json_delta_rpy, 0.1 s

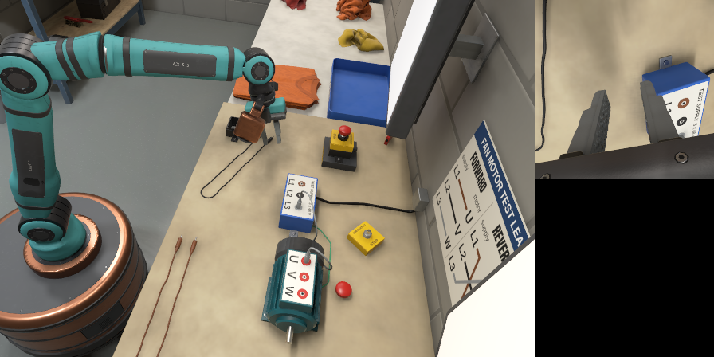R 822 59 129, 24 -22 -95, 96 -10 27, 31. Camera 744 -739 837, 6 67 -74, 100 -2 6

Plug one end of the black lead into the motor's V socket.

{"arm": {"position": {"x": -0.8, "y": 10.3, "z": -1.6}, "rotation": {"roll": 3.4, "pitch": 0.1, "yaw": -2.0}}}
